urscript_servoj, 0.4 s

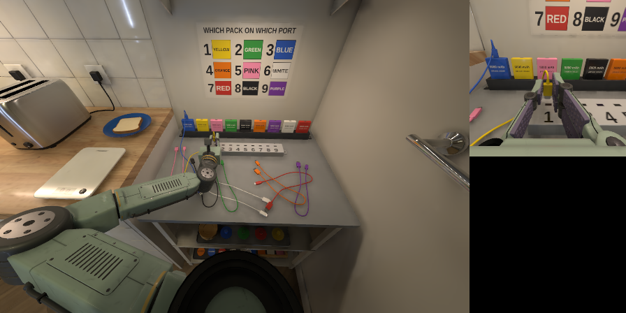R joints -79 94 112 130 22 -51 68, 806 101 79, 100 -2 -7, -2 -100 1, 16. Torso joints 593. Base. Head 1 45. Camera 238 1 526, 71 1 -70, 1 -100 0
servoj([-1.3836, 1.6454, 1.9583, 2.2628, 0.3864, -0.8970, 1.1790])
rq_move(221)
set_torso([0.593])
set_base([0.000, 0.000, 0.0000])
set_head([0.0099, 0.7775])

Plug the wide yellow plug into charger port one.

servoj([-1.3839, 1.6099, 1.9817, 2.2541, 0.4231, -0.8988, 1.1720])
rq_move(255)
set_base([0.000, 0.000, -0.0005])
set_head([0.0081, 0.7775])
